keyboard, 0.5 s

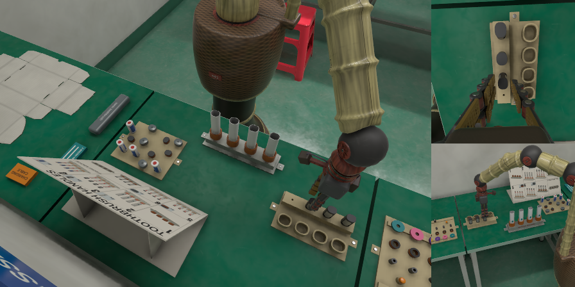R 268 690 264, 0 100 0, -45 0 -89, 32. Base. Camera 787, -1 84 55, 100 2 0

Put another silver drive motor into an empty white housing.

> f9
